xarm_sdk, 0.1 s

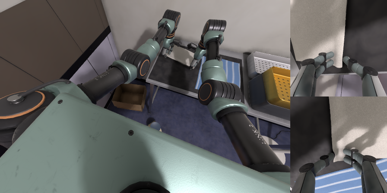R 684 -101 820, 3 -1 -100, 97 -25 3, 23, tips 0 -20 145, 12 19 146, -12 20 146. L 731 91 823, 17 -4 -99, -95 25 -17, 22, tips 0 20 145, 12 -19 147, -12 -19 147. Base. Camera 125 10 1314, 41 18 -89, 37 -93 -1
right.set_servo_cartesian([683.7, -100.7, 820.3, 178.3, 0.1, 75.4])
right.set_gripper_position(153)
right.move_thumb(0.0, -20.3, 145.3)
right.move_index(11.5, 19.1, 146.5)
right.move_middle(-11.5, 19.8, 146.4)
left.set_servo_cartesian([730.8, 91.3, 822.8, -170.1, 0.0, -104.8])
left.set_gripper_position(149)
left.move_thumb(0.0, 19.8, 145.1)
left.move_index(11.5, -19.3, 146.7)
left.move_middle(-11.5, -19.4, 147.0)
base.move(0.0, 0.0, 0.0)

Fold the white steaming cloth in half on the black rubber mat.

right.set_servo_cartesian([684.4, -100.8, 814.6, 178.8, 0.2, 75.4])
right.set_gripper_position(150)
right.move_thumb(0.0, -20.9, 145.5)
right.move_index(11.5, 19.7, 146.5)
right.move_middle(-11.5, 18.9, 146.6)
left.set_servo_cartesian([731.8, 91.5, 817.4, -170.5, 0.0, -104.8])
left.set_gripper_position(154)
left.move_thumb(0.0, 21.3, 146.3)
left.move_index(11.5, -19.8, 146.4)
left.move_middle(-11.5, -19.8, 146.5)
base.move(0.1, 0.0, 0.0)
